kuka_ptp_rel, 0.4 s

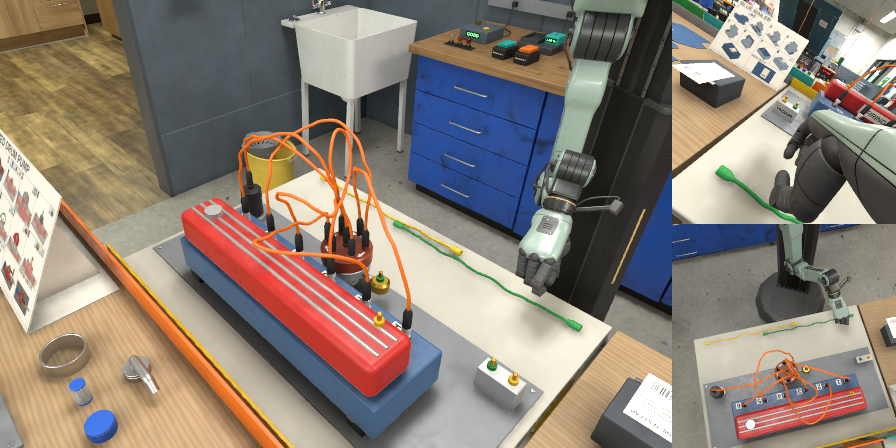R joints -53 1 134 -8 -92 20, 364 370 878, 0 17 -99, 84 53 10, 10, tips 22 36 128, 24 78 130, 8 53 89, -13 48 80. Torso joints 569. Base. Camera 982 1008 1618, -20 -78 -59, -97 25 -1

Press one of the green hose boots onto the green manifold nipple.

PTP_REL {A1 -3.23, A2 -1.54, A3 -1.43, A4 3.35, A5 1.80, A6 12.05}
GRIP(10.6)
